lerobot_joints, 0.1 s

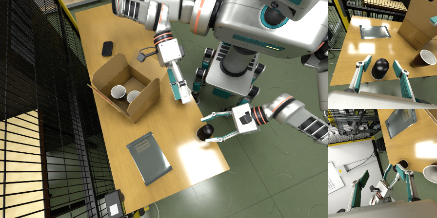R joints -44 110 108 127 -103 65 93, 643 -204 248, 59 59 -55, -41 -36 -83, 94. L joints 106 23 -61 112 -141 83 0, 664 -64 98, 37 -66 -65, -86 -52 3, 76. Torso joints 80. Camera 881 -150 721, -34 -18 -92, -41 91 -3
{"right_j1.pos": -43.5, "right_j2.pos": 110.4, "right_j3.pos": 107.8, "right_j4.pos": 126.8, "right_j5.pos": -103.0, "right_j6.pos": 65.4, "right_j7.pos": 93.4, "right_grip.pos": 65, "left_j1.pos": 105.6, "left_j2.pos": 23.1, "left_j3.pos": -60.6, "left_j4.pos": 112.4, "left_j5.pos": -140.8, "left_j6.pos": 83.1, "left_j7.pos": -0.5, "left_grip.pos": 52, "t1.pos": 80.3}

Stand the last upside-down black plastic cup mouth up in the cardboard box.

{"right_j1.pos": -43.5, "right_j2.pos": 110.4, "right_j3.pos": 107.9, "right_j4.pos": 126.9, "right_j5.pos": -103.0, "right_j6.pos": 65.4, "right_j7.pos": 93.4, "right_grip.pos": 65, "left_j1.pos": 103.5, "left_j2.pos": 23.9, "left_j3.pos": -61.9, "left_j4.pos": 113.5, "left_j5.pos": -142.5, "left_j6.pos": 81.0, "left_j7.pos": -1.1, "left_grip.pos": 52, "t1.pos": 80.2}
